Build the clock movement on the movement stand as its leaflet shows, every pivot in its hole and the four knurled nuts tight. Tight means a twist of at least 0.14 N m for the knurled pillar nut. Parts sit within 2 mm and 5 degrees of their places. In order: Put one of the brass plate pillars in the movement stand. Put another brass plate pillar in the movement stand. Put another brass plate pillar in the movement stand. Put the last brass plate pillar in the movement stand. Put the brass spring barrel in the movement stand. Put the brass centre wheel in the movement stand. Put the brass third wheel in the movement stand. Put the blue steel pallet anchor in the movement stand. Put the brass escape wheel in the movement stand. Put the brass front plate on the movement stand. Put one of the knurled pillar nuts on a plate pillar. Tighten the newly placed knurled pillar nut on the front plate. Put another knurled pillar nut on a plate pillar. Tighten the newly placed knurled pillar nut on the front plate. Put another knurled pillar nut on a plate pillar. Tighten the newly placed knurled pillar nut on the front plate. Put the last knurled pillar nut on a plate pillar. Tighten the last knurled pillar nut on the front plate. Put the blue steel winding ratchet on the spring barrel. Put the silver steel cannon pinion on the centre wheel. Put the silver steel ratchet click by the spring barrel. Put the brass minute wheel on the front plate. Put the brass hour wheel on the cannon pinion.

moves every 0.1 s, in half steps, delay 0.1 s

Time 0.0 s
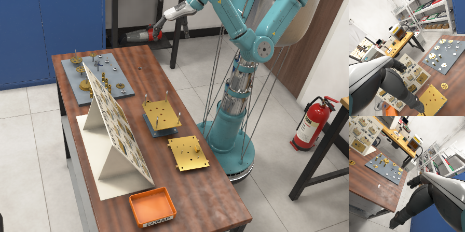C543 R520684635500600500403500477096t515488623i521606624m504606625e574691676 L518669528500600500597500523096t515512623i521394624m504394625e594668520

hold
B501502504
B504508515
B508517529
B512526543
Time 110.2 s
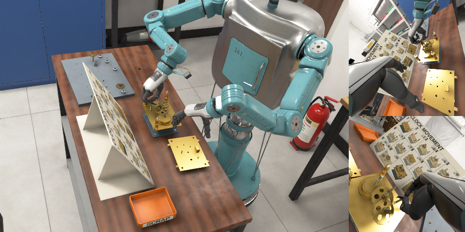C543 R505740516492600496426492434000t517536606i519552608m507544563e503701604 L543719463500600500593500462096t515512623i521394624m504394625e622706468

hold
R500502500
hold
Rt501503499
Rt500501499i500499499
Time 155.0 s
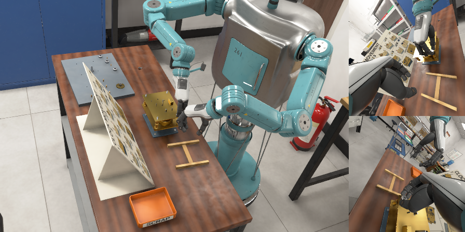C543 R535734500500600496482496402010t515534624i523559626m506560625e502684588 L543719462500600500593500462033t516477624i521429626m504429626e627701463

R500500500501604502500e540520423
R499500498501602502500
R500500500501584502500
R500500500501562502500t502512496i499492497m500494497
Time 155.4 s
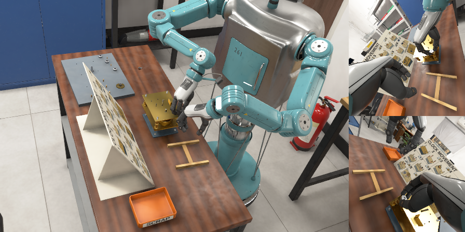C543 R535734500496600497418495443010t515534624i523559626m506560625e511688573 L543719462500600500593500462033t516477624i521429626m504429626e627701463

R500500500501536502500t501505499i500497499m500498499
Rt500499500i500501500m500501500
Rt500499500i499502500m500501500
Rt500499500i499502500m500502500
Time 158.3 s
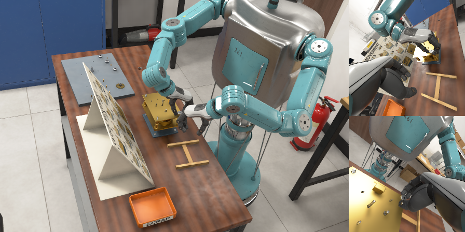C543 R534734500507600501596493527014t515531625i524560626m506560626e524682556 L543719462500600500593500463033t516477624i521429626m504429626e627701463

R498500501500494504500t500508497i500496498m500497498
Rt501515495i499494497m500494497
Rt502519493i498491497m499492496
Rt502517494
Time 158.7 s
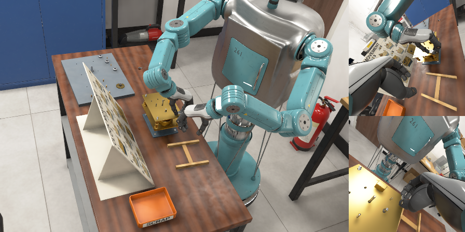C543 R534734500505600501595495530010t516534624i524559625m506559625e525682556 L543719462500600500593500462033t516477624i521429626m504429626e627701463

R500498500501510502500t501511497i499494499m500495498
R500498500501528502500i499494498e465502531
R498498501500554500500
R498500501500580500500
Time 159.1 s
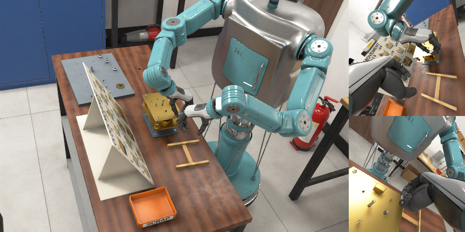C543 R534734500504600500600496502010t515534624i524559625m507559625e518683562 L543719462500600500593500462033t516477624i521429626m504429626e627701463

R499500503499596498500t502513496i499494498m499495498e422516605
R499498503499602498500t502514495i498492497m499494497
R499498503499602498500t502516494m500493497
R501498502497596499500i498491497
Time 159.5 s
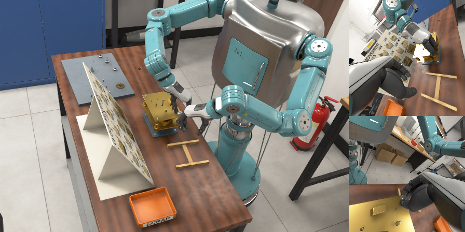C543 R534734500503600498582496442009t514535624i524559625m506559624e504685583 L543719462500600501593500462033t516477624i521429626m504429626e627701463

R500498500497590499500t503515495m500493497
R501500502499584498500
R501500502500580500500
R503500501500578500500
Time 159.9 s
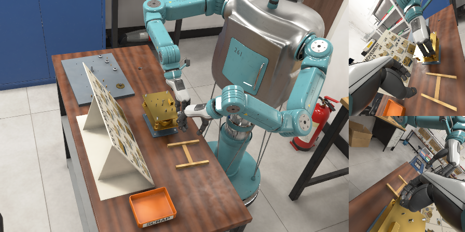C543 R534734500501600496532496405009t514535624i524559625m506559625e500680592 L543719462500600501593500462033t516477624i521429626m504429626e627701463

R503500501500582500500
R502500499498588501500
R502500499498596501500
R501498497500602500500
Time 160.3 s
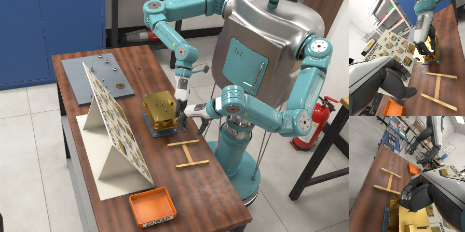C543 R535734500499600495470495405009t514535624i524559625m506559625e502684588 L543719462500600500593500462033t516477624i521429626m504429626e627701463

R501500497500604500500
R501498497501600502500e550520417
R501498497501580502500t505516495
R499498498501558502500t503511497i499494498m500495498
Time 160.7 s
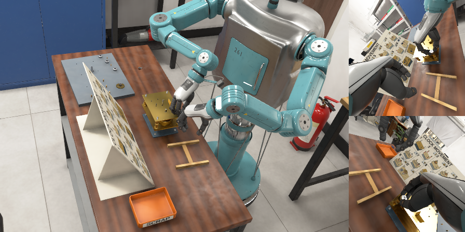C543 R535734500496600497414495449009t514535624i524558625m506559624e511689573 L543719462500600500593500462033t516477624i521429626m504429626e627701463

R500498500501532502500t501503499i500498499m500499499
Rt499500500i500501500m500501500
Rt500499500i500502500m500502500
Rt500499500i499502500m500502500
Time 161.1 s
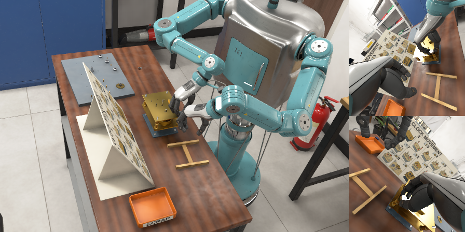C543 R535734500495600498410495457014t514532624i524561625m506561625e514690569 L543719462500600500593500462033t516477624i521429626m504429626e627701463

R500500500t500498500i500502500m500502500
Rt500498499i500503500m500503500
Rm500502500
Rt501498500i500502500
Ri500502500m500501500
R500500500500494500500
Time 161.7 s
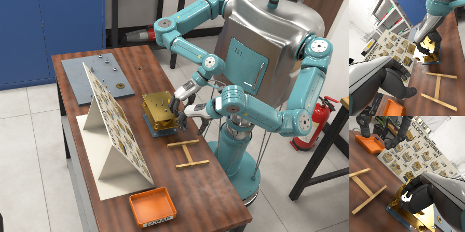C543 R535734500495600498410495457019t514530624i524564625m506564625e514690569 L543719462500600500593500462033t516477624i521429626m504429626e627701463

R500500500500476500500
R498500501500454500500e469484536
R496500502500428500500
R499500503500408500500
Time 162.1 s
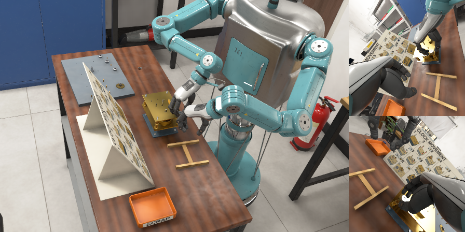C543 R535734500496600497422495437021t514529624i524565625m506564625e508687576 L543719462500600500593500462033t516477624i521429626m504429626e627701463

R499500503500400500500e455478581
R499500503499400498500
R498500501501404497500
R496500502501410497500e483464533
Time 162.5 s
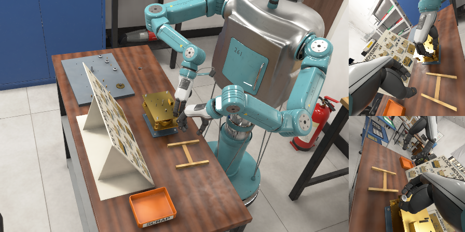C543 R535734501499600496491496400021t515529624i524565625m506564625e501683590 L543719462500600500593500462033t516477624i521429626m504429626e627701463

R496498500499416498500
R495498498499422498500
R497500497499424498500
R498500496499422498500
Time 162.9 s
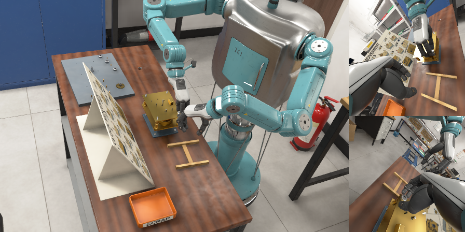C543 R534734501501600496542496409020t515529624i524565625m506564625e500679591 L543719462500600500593500463033t516477624i521429626m504429626e627701463

R499500498499416498500
R499498498499410498500
R501500497498402501500
R501500497498398501500
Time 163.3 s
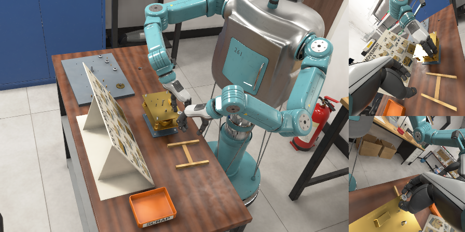C543 R534734500505600498587495451020t515529624i524565625m506564625e506684578 L543719462500600500593500463033t516477624i521429626m504429626e627701463

R501500497500396500500e573482388
R501500497501410502500t500504500i499495500m500496500
R501500497502430504500
R500500500502456504500t500504500i500495500
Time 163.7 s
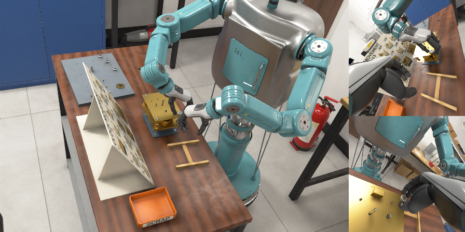C543 R534734500506600501597494522015t515532624i524562625m506562625e522681558 L543719462500600500593500463033t516477624i521429626m504429626e627701463

Rt500504500i501500500m500496500
Rt500499500i500501500m500496501
R498500501501500502500t501506498i499496499m500499499
Rt502512496i498493498m500496497
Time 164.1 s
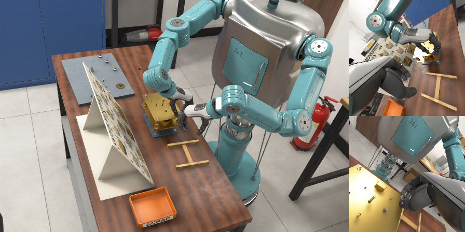C543 R534734500505600501595495530013t515532624i524562625m506559626e525681555 L543719462500600500593500462033t516477624i521429626m504429626e627701463

R498500501501512502500t501508498i499495499m500499498
R498500501500534500500t501508498m500497499e458500539
R498500501500560500500t501509497i499495498
R499500503500584500500t501511497i499493498m500495498
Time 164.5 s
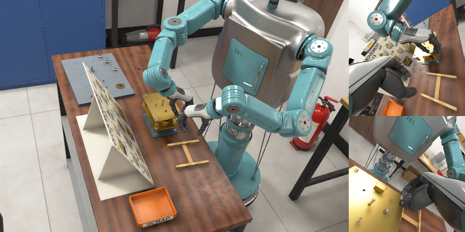C543 R534734500505600501599495514011t515534624i524561626m506560625e517681563 L543719462500600500593500462033t516477624i521429626m504429626e627701463

R499500503500598500500t502512496i499492497m500494497
R499500503497604499500t502514495m499493497e433500605
R501500502497598499500t502514495i498491497
R501500502497590499500e463462569
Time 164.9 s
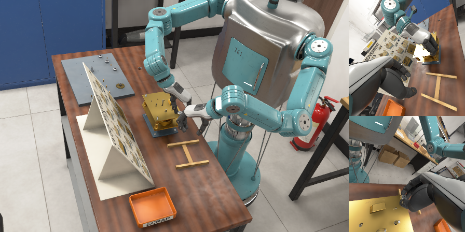C543 R534734500503600497580496440009t515535623i524560625m506559624e503681583 L543719462500600500593500462033t516477624i521429626m504429626e627701463

R500500500499584498500
R500500500499574498500
R500500500499566498500e493448516
R501500502499562498500
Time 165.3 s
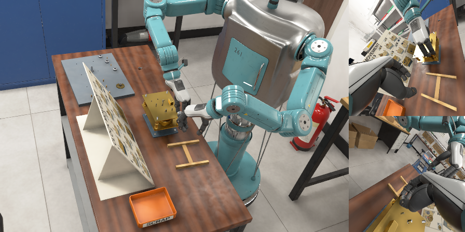C543 R534734500501600496536496407009t515535623i524560625m506559624e500671590 L543719462500600500593500462033t516477624i521429626m504429626e627701463

R503500501500566500500
R502500499500572500500
R502500499500578500500
R502500499500590500500e517522456
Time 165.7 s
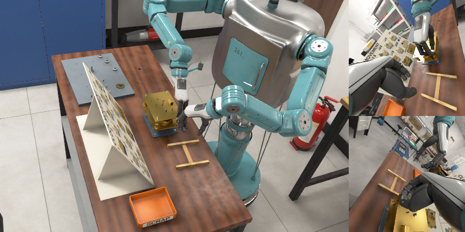C543 R534734500499600496486496401009t515536623i524560625m505559624e500671588 L543719462500600500593500462033t516477624i521429626m504429626e627701463

R501500497498600501500
R501500497498602501500e539518421
R501500497500598500500
R499500498500582500500
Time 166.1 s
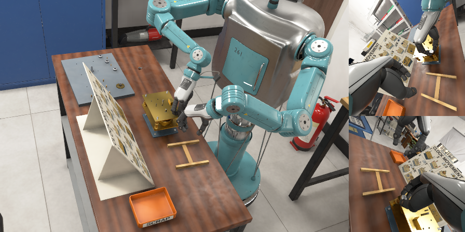C543 R535734500497600496431495428009t515535623i524559625m505558624e508675573 L543719462500600500593500462033t516477624i521429626m504429626e627701463

R499500498501558502500t501510497i499494498m500496498
R500500500503530501500t500503499i500499499m500499499
Rt501500500i500501500m500501500
R500500500500502500500t500499500i500502500m500501500
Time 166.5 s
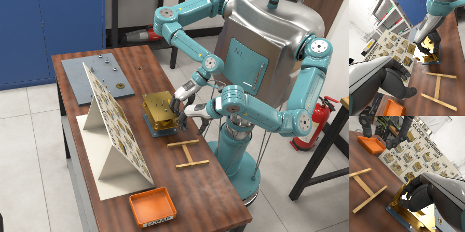C543 R535734500495600498410495457011t514534624i524560625m505559624e512678567 L543719462500600500593500462033t516477624i521429626m504429626e627701463

Rt500499500i500502500m500502500
R500500500t500498500i500503500m500503500
hold
hold
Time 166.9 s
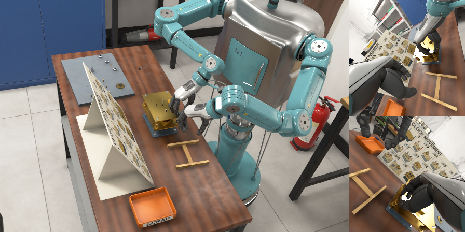C543 R535734500495600498410495457016t514532624i524563625m505562624e512678567 L543719462500600500593500462033t516477624i521429626m504429626e627701463

R500500500500496500500i500501500m500501500
R500500500500478500500t501498500m501502500e487488516
R498500501500454500500
R498500501502426499500m501501500
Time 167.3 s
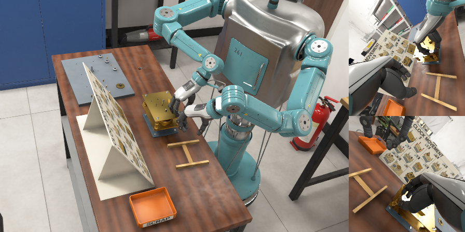C543 R535734500495600497415494447019t515530624i524564625m506564624e510676571 L543719462500600500593500462033t516477624i521429626m504429626e627701463

R499502503502408499500m500501501e452482578
R497500503500400500500
R499498503499400498500e467478572
R498498501499408498500
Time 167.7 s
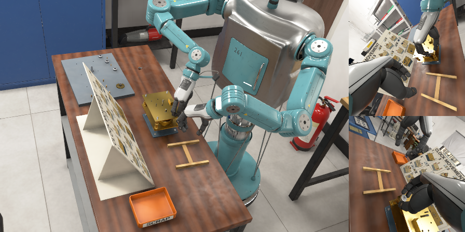C543 R534734500497600496465496406020t515529624i524564625m506565625e501672586 L543719462500600500593500462033t516477624i521429626m504429626e627701463

R498500501499418498500t500499501e490460528
R497500499499426498500
R495500498499434498500
R495500498499438498500t499499500
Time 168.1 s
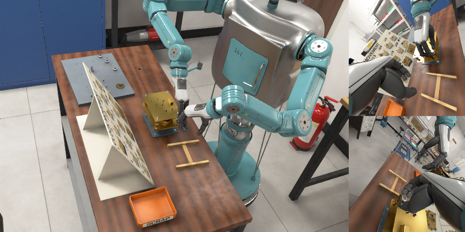C543 R534734501500600496523496403020t516529624i524564625m506565625e500665589 L543719462500600500593500463033t516477624i521429626m504429626e627701463

R497500497500438500500e500554500
R498500496500430500500e506590489
R500502500499420498500
R500502500499410498500
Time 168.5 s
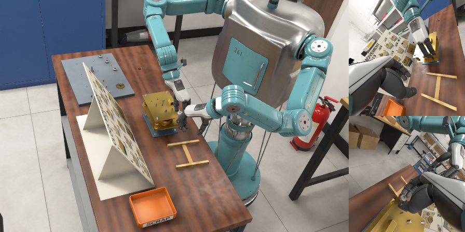C543 R534734500504600497571495430021t515529624i524564625m506565625e501679586 L543719462500600500593500463033t516477624i521429626m504429626e627701463

R498500496500402500500
R500500496501398502500
R501502497499396503500m500499500
R501500497499410503500t500505500i499496500m500495500
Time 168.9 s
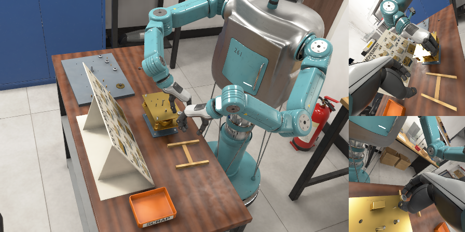C543 R534734500506600499599494486021t515529624i524564625m506565625e513682567 L543719462500600500593500463033t516477624i521429626m504429626e627701463

R501500497501430502500m500495500
R499502498502456504500i500496500m500495500
Rt500499500i500496500m500495500
Rt500504499i500499500m500498499
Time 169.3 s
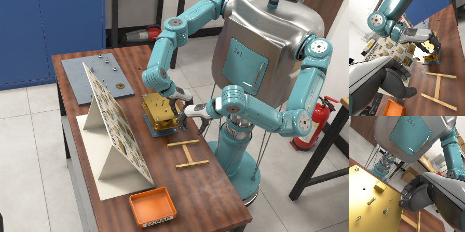C543 R534734500506600501595494529013t516532625i524561625m506560626e525681555 L543719462500600500593500462033t516477624i521429626m504429626e627701463

Rt500512496i499496498m500496497
R497500499501500502500t501519494i498493497m500494496
R498500501501512502500m500493496
R498500501500532500500i499492498m499492497e458500539
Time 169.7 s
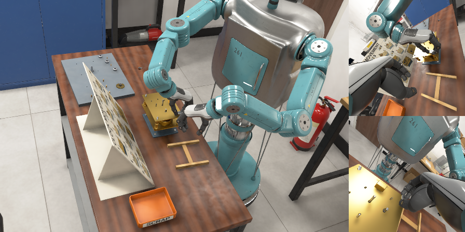C543 R534734500505600502596495529010t515534624i524560625m507559625e524681556 L543719462500600500593500462033t516477624i521429626m504429626e627701463

R496500502500560500500t501510497i499494498m499495498
R497500503500584500500t502512496i499493498m499494498
R499500503500600500500t502513496i498491497m500493497e420506611
R499500503500604500500t502515495m500492497
